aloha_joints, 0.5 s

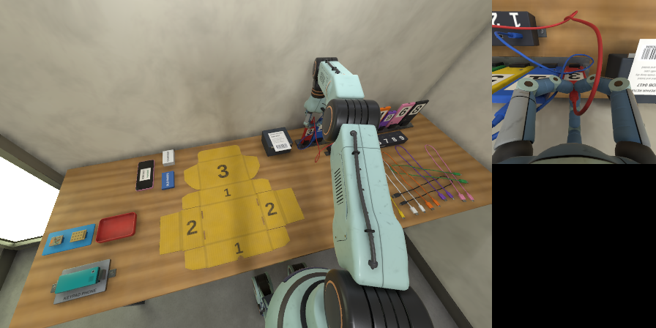R joints 21 63 34 -1 83 -81, 596 -256 904, -16 -2 -99, 49 86 -9, 5, tips 0 -10 131, 9 4 131, -9 7 132. Torso joints 270. Base. Camera 42 193 1509, 56 -14 -81, -24 -97 0
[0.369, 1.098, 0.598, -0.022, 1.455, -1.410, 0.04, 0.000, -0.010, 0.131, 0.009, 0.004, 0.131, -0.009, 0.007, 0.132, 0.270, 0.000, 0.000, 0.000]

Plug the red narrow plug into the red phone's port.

[0.370, 1.102, 0.590, -0.022, 1.462, -1.411, 0.13, 0.000, -0.018, 0.133, 0.016, 0.009, 0.133, -0.016, 0.009, 0.133, 0.270, 0.000, 0.000, 0.000]
